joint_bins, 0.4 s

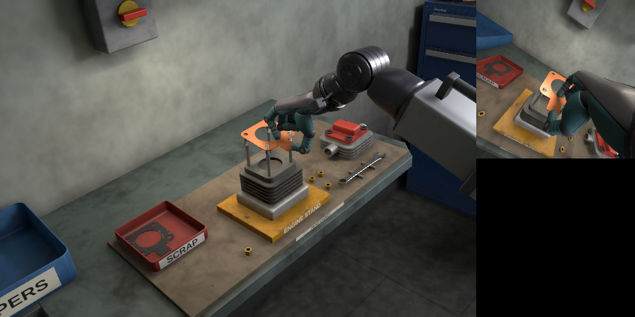R joints -14 112 113 8 -65 3, 710 209 184, 12 20 -97, 96 22 17, 13, tips 17 24 105, 17 70 105, 7 33 70, -8 29 64, -17 31 57. Torso joints 494. Base. Camera 30 644 658, 77 -37 -52, -49 -86 -11

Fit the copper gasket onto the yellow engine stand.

129 119 101 134 167 121 0 129 129 127 128 128 128 128 128 128 128 128 128 128 128 128 128 128 128 128
